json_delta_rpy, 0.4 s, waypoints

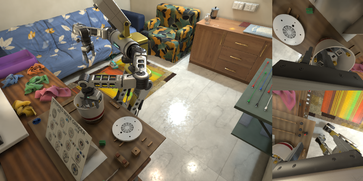R 300 -121 289, 0 0 -100, -71 -70 0, 102. L 446 331 224, -5 -7 -100, 69 -73 1, 34. Base. Camera 546 1040 927, -37 -65 -67, -86 52 -3

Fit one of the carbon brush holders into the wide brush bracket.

{"right": {"position": {"x": -0.1, "y": 0.0, "z": -0.1}}, "left": {"position": {"x": -4.4, "y": 66.6, "z": 0.0}, "rotation": {"roll": -1.2, "pitch": 1.3, "yaw": 31.2}}, "base": {"forward": -0.2, "left": 0.0, "turn_left": 0.0}}
